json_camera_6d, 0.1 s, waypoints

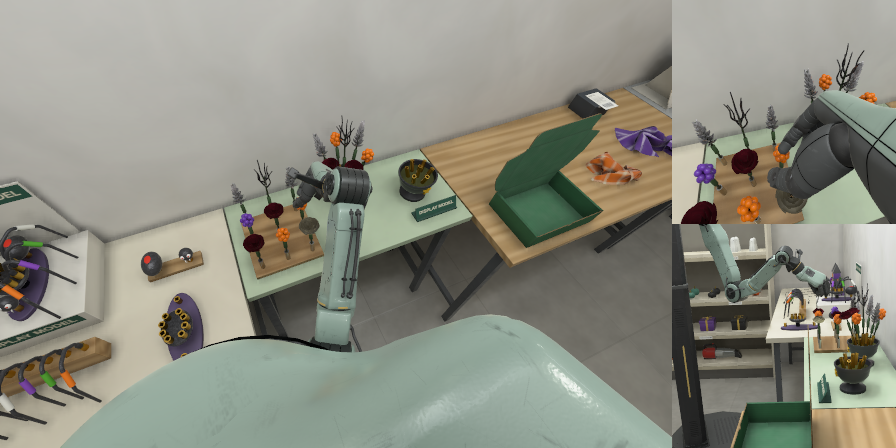R -96 -72 831, -55 45 71, 18 -77 62, 12, tips 20 34 149, 21 78 150, 8 52 90, -14 49 80. Base. Head -41 56. Camera 933, 0 -56 -83
{"arm": {"position": [-0.096, -0.072, 0.831], "rotation": [-0.817, -0.463, -0.343, 0.175, -0.766, 0.618], "gripper": 0.012, "thumb": [0.020, 0.034, 0.149], "index": [0.021, 0.078, 0.150], "middle": [0.008, 0.052, 0.090], "ring": [-0.014, 0.049, 0.080]}, "base": [0.000, 0.000, 0.000], "head": [-0.717, 0.974]}

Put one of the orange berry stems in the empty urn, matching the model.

{"arm": {"position": [-0.108, -0.070, 0.833], "rotation": [-0.821, -0.343, -0.457, 0.020, -0.817, 0.577], "gripper": 0.013, "thumb": [0.020, 0.034, 0.149], "index": [0.021, 0.078, 0.150], "middle": [0.008, 0.053, 0.090], "ring": [-0.014, 0.049, 0.079]}, "base": [0.000, 0.000, 0.000], "head": [-0.717, 0.974]}
